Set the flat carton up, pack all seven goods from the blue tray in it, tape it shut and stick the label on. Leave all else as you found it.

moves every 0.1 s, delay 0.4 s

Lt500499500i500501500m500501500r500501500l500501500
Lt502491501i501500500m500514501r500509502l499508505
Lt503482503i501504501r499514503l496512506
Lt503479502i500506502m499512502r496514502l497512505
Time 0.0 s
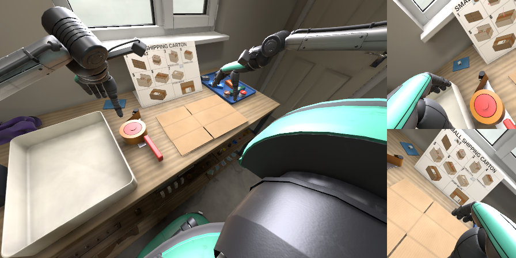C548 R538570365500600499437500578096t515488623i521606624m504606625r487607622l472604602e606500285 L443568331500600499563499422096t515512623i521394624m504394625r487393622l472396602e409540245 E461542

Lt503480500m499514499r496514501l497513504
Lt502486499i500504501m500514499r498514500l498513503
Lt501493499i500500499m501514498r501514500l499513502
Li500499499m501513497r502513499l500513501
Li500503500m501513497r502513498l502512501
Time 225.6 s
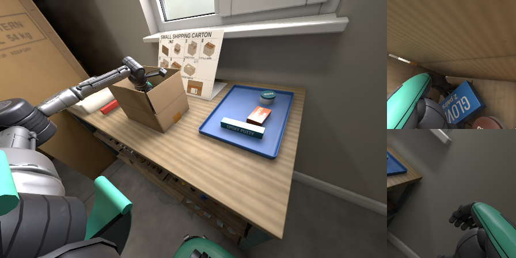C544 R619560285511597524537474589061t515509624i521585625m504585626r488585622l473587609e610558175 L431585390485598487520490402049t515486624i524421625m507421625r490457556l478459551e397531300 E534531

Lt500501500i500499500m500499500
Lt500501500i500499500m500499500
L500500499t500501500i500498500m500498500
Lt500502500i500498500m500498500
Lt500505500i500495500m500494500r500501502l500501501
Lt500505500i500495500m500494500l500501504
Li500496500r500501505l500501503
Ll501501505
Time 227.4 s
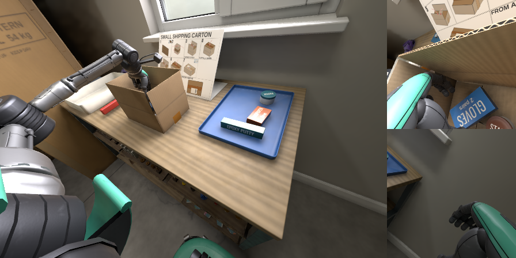C544 R620560285511597524537474589061t515509624i521585625m504585626r488585622l473587609e610558175 L431565390485598488520491402065t515494624i524414625m507413626r490460566l479461560e398529301 E534531

L545464483500518500500
L556481478500522500500
L560495476500524499500
L563502476500525499500
L563504476500525499500e510494506
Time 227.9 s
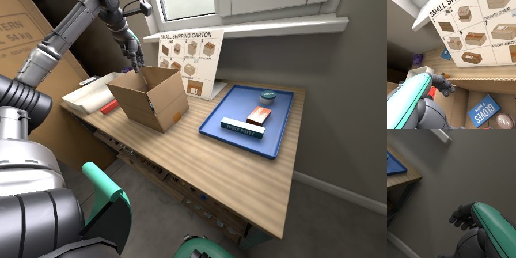C544 R619560285510597524537474589061t515509624i521585625m504585626r488585622l473587609e610557175 L439536387484598490508491401065t515494624i524413625m507413626r490460566l479461560e402520304 E534531

L562506476500527499500e511492506
L560508476500529499500
L555512478500530498500
L549515481500530498500
L544517483500530498500
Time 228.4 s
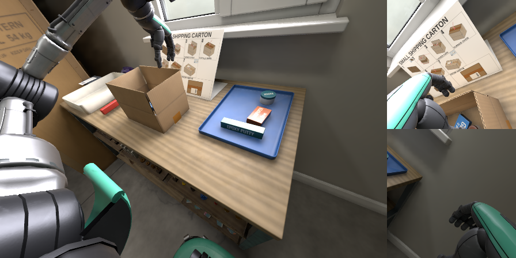C544 R619560285511597524537474589061t515509624i521585625m504585626r488585622l473587609e610557175 L472534375481598498464492407065t515494624i524413625m507413626r490460566l479461560e407517307 E534531

L541517484500530498500
L538518484500530498500e512502507
L538519485500531498500e512502507
L537519486501531498500
L537519486501530498500
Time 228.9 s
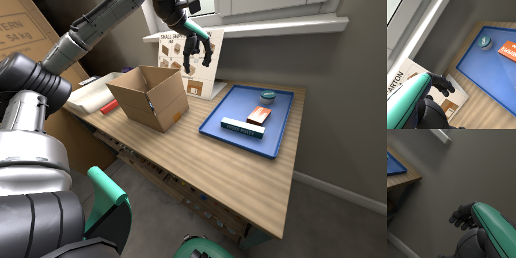C544 R619560285511597524537474589061t515509624i521585625m504585626r488585622l473587609e610557175 L501542363485598509417493445065t515494624i524413625m507413626r490460566l479461560e415517312 E534531

L537520486500530499500
L537519486500530499500
L537518486500530499500
L537518485500530499500e536507510
L537519486500530498500e538507508
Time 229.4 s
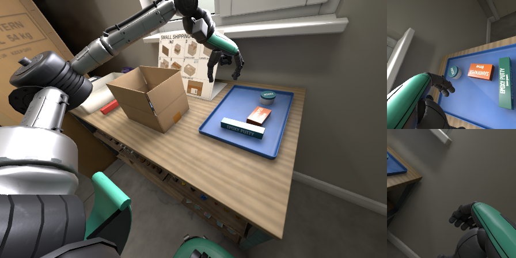C544 R620560285511597524537474589061t515509624i521585625m504585626r488585622l473587609e610558175 L520551356494599516400495493065t515494624i524413625m507413626r490460566l479461560e422518316 E534531

L536522486501529499500
L532531488501526499500
L526537490500521499500
L514525494500512499500
L504508498
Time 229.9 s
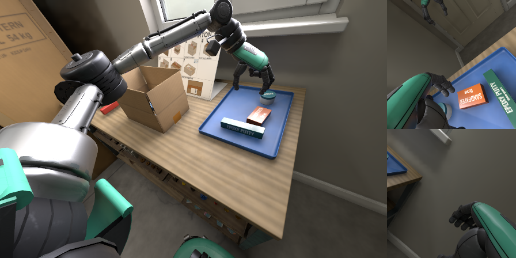C544 R619560285511597524537474589061t515509624i521585625m504585626r488585622l473587609e610557175 L540561349504599516412496548065t515494624i524413625m507413626r490460566l479461560e441522321 E534531

hold
hold
L500510499t500503500i500497500m500497500
L501520498t500504500i500496500m500496500
L500522498e500506501
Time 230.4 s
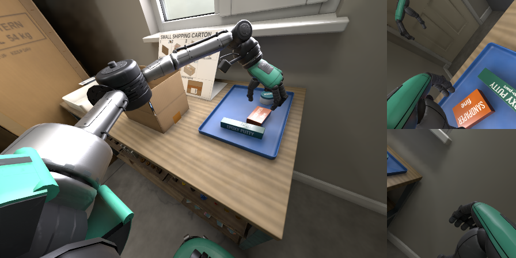C544 R619560285511597524537474589061t515509624i521585625m504585626r488585622l473587609e610557175 L549572345509598515427497568065t515494624i524413625m507413626r490460566l479461560e454529323 E534531

L500519499
L500516499
L500515499
L500513500
L500511500
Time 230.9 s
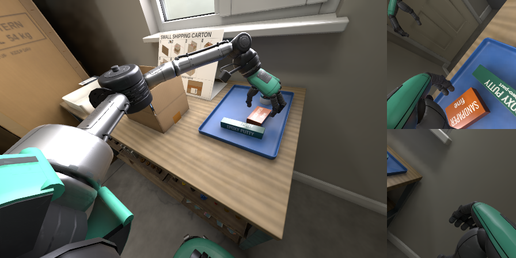C544 R619560285510597524537474589061t515509624i521585625m504585626r488585622l473587609e610557175 L549580345509599515427497568073t515497624i524410625m507409626r490460566l479461560e454531322 E534531

L500506500
hold
hold
hold
Lt500494500i500506500m500505500
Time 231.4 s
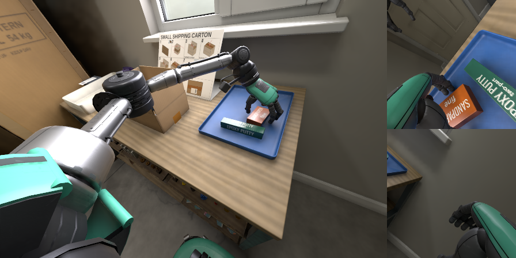C544 R619560285511597524537474589061t515509624i521585625m504585626r488585622l473587609e610557175 L549587344509599514427497568073t515497624i524410625m507409626r490460566l479461560e454535323 E534531

Lt500489500i500511500m500511500
Lt500488500i500512500m500512500
Lt500489500i500512500m500512500
Lt500495500i500503500
Lm500501499r500500499l500500499
Lt501487498i499504499m499503498r500500497l501500497
Lt502482498i499507499m499506498
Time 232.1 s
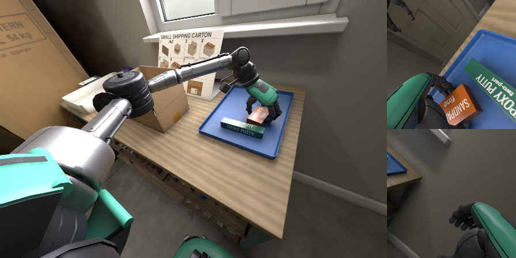C544 R619560285511597524537474589061t515509624i521585625m504585626r488585622l473587609e610557175 L549588344509598515427497568054t515488625i524419625m507419626r490460566l479461560e454535323 E534531

Li499508499r500500497l501499497
Lt501483498i499511499m500510498r500500497l501500497
Lt501483497l500500498
Lr500500497l500500498
hold
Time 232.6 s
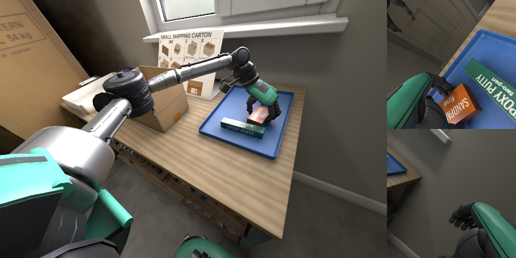C544 R619560285511597524537474589061t515509624i521585625m504585626r488585622l473587609e610557175 L549588344509598515427497568050t515486624i524421625m506421625r490460563l479461557e454535323 E534531

L499485500t501482497r499500497l500499498
L498460500500499500500e498482500
L491444503500493500500e488474500
L479446507500484500500r500499498l500499498e474475499
L469457511499476501500e464480497
L465465513499472501500e460483494
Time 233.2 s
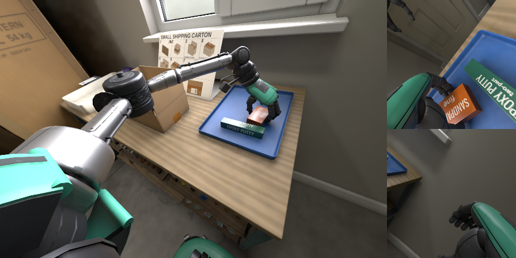C544 R619560285510597524537474589061t515509624i521585625m504585626r488585622l473587609e610557175 L549586344509599514427497568049t515486624i524422626m506422625r490460559l479460553e454534322 E534531

L464473513499471501500t500482497r500498499l500499500e461487492
L464476513500472500500e462490490
L464477513500472501500e467489489
L464478513499471501500
L465477513499471501500
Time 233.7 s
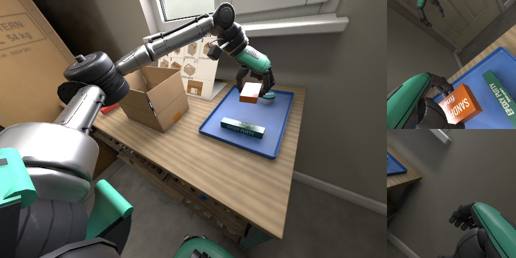C544 R619560285510597524537474589061t515509624i521585625m504585626r488585622l473587609e610557175 L537561349503599516409496541049t515486624i524422626m506422625r490459556l478459551e439522321 E534531

L465478513499472501500
L465478514499472501500
L464477514500471501500
L464477513500471501500
L464478514499471501500
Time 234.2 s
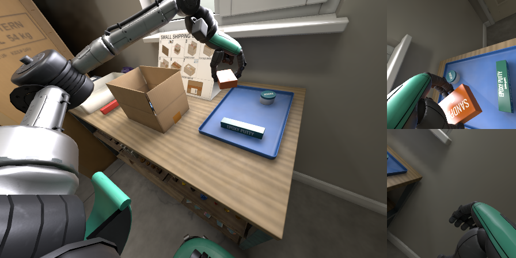C544 R619560285510597524537474589061t515509624i521585625m504585626r488585622l473587609e610557175 L518549356493599515401495489049t514486624i524422626m506422625r490457556l478458551e422517316 E534531

L462479515499471501500e492492493
L459480516499472501500
L454482518500472501500t502482497
L448486520500472502500
L444490521499472502500
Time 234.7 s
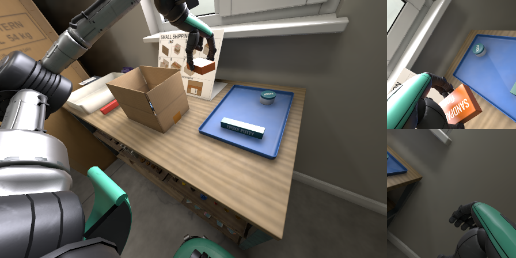C544 R619560285510597524537474589061t515509624i521585625m504585626r488585622l473587609e610557175 L498537364486599508421494439049t514486624i524422626m506422625r490457556l478458551e414516311 E534531

L442493522499474501500
L441496523499476501500e491503494
L439497523499476502500e492499493
L440501523500477502500e494502496
L442509522500477502500e495507498
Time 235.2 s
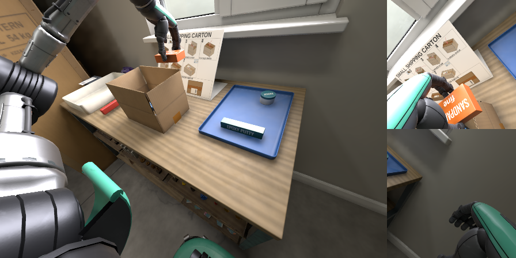C544 R619560285510597524537474589061t515509624i521585625m504585626r488585622l473587609e610557175 L472529374483599499462492408049t514486624i524422626m506422625r490457556l478458551e408515307 E534531

L451524519499481501500e492510495
L465542514499487501500
L480555508500493501500
L492562503
L498563500500499501500
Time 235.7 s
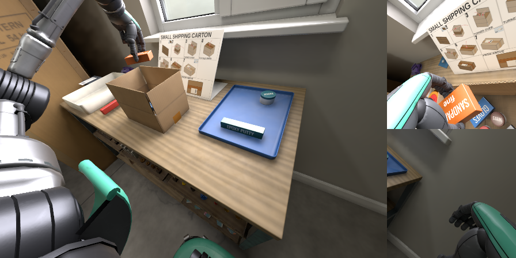C544 R619560285511597524537474589061t515509624i521585625m504585626r488585622l473587609e610557175 L441529385484598491506491401049t514486624i524422626m506422625r490457556l478458551e404517305 E534531

L500562500
L501554500
L500542499
L500530499
L500522499
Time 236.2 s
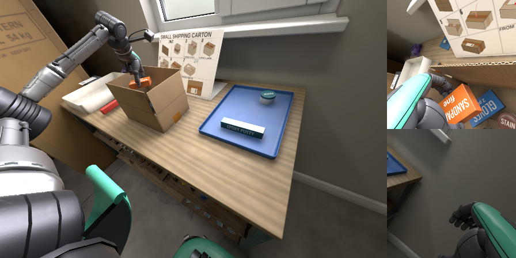C544 R619560285511597524537474589061t515509624i521585625m504585626r488585622l473587609e610557175 L430561389484598487520491402049t514486624i524422626m506422625r490457556l478458551e397528300 E534531

L500514500
L500506500
hold
hold
Lt502486499i499507499m500506499
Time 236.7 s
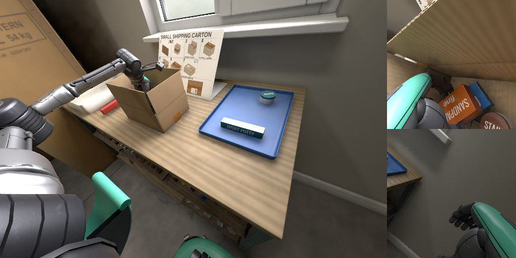C544 R619560285511597524537474589061t515509624i521585625m504585626r488585622l473587609e610557175 L430579389484598487520491402049t514486624i524422626m506422625r490457556l478458551e396530299 E534531

Lt500495500i500502500m500502500
Lt500501500i500499500m500499500
Lt500501500i500499500m500499500
Lt500501500i500498500m500498500
Lt500502500i500498500m500498500
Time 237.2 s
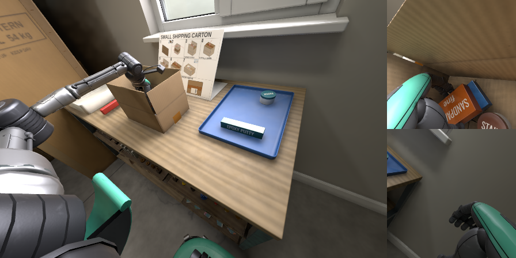C544 R619560285511597524537474589061t515509624i521585625m504585626r488585622l473587609e610557175 L430581389484598487520491402050t515486624i524422626m506422625r490457556l478458551e396531299 E534531

L500500500t500505500i500494500m500495500r500501501l500501501
Lt500505500i500494500m500494500r500503503l500500503
Lt500503500r500502506l500501504
Lr500501504l501502506
L500498500r500500503
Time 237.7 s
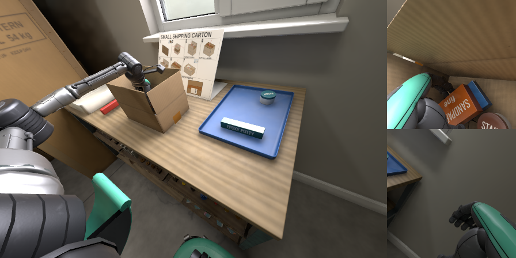C544 R619560285511597524537474589061t515509624i521585625m504585626r488585622l473587609e610557175 L430581389484598488520491402056t515490624i524419626m507419626r490457556l478458551e396531299 E534531

L500494500r500500502l500500502
L500485500r500500502l500500502
L500464500r500500502
L500444499r500500502
L500434499r500500502l501501501
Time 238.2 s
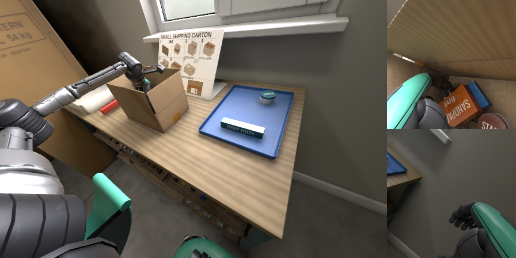C544 R619560285511597524537474589061t515509624i521585625m504585626r488585622l473587609e610557175 L430580389484598488520491402065t514494624i524413626m507413626r490460562l478460558e396531299 E534531

L501433499500500500500r500500502e510482508
Re500501501 L510436499500501500500e514477510
L521442497500502499500
L539460495499504499500
L556477493499506498500
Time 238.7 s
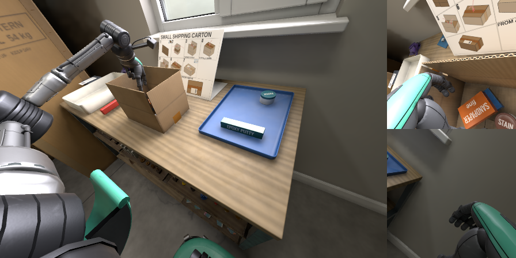C544 R619560285511597524537474589061t515509624i521585625m504585626r488585622l473587609e610558175 L431556389485598488520491402065t514494624i524413626m507413626r490460565l479461560e397528301 E534531

L563492492499507497500
L565499492499507497500
L566502492499506497500e527486512
L566503491499506496500
L565504491499507496500
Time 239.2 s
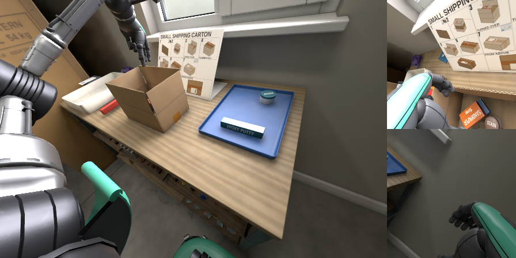C544 R619560285511597524537474589061t515509624i521585625m504585626r488585622l473587609e610558175 L450533386487598488513490401065t514494624i524413626m507413626r490460566l479461560e407516307 E534531

L564508491498508496500
L563511492498510495500e532495510
L563514492499511494500
L561518492499511494500
L561521492498512494500
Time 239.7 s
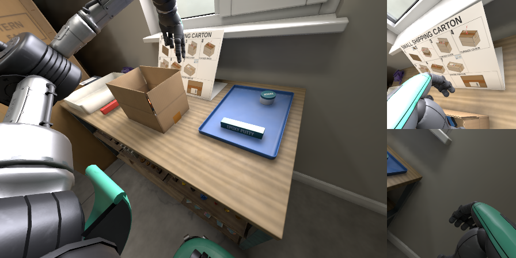C544 R619560285511597524537474589061t515509624i521585625m504585626r488585622l473587609e610558175 L489536382491599487498487401065t514494624i524413626m507413626r490460566l479461560e426510315 E534531

L561522493498512494500
L560523493498512494500e535506504
L560523493499513493500
L560522493499513493500
L560523493499512493500
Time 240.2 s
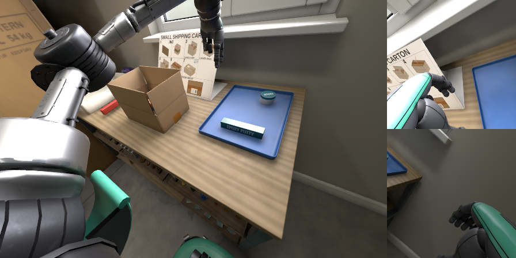C544 R619560285511597524537474589061t515509624i521585625m504585626r488585622l473587609e610558175 L523546377498599484475484404065t514494624i524413626m507413626r490460566l479461560e445512320 E534531

L558526493499512494500
L550534495499510495500
L539539496499508496500
L521527499500504497500e517512495
L506509501
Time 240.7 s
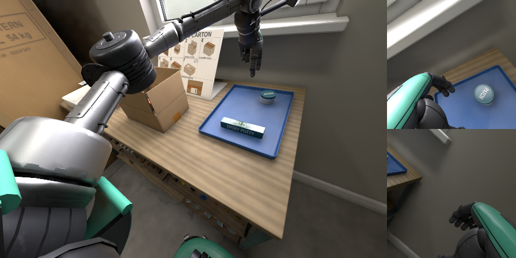C544 R619560285511597524537474589061t515509624i521585625m504585626r488585622l473587609e610558175 L552557373504598480454484412065t515494624i524413626m507413626r490460566l479461560e462517320 E534531

hold
hold
hold
hold
hold
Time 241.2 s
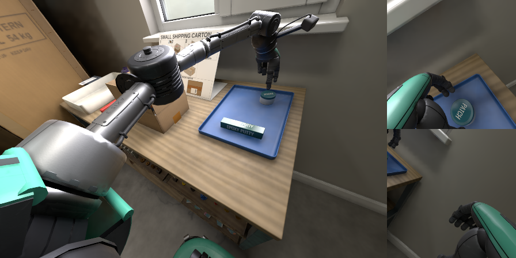C544 R619560285511597524537474589061t515509624i521585625m504585626r488585622l473587609e610558175 L566570371507597479445486417065t515494624i524413626m507413626r490460566l479461560e477524317 E534531

L499499501
hold
L500500500
hold
hold
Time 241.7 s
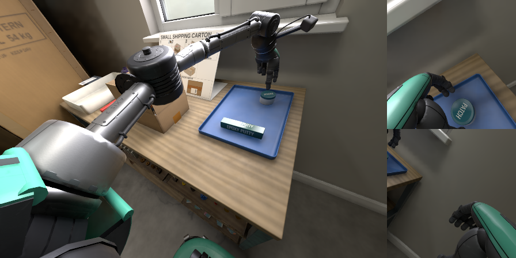C544 R619560285510597524537474589061t515509624i521585625m504585626r488585622l473587609e610558175 L566570372507597479446486417065t515494624i524413626m507413626r490460566l479461560e477524317 E534531

L501509500t500505500i500494500m500494500
L502519500
L502522500
L501519500
L500516500
L500514500
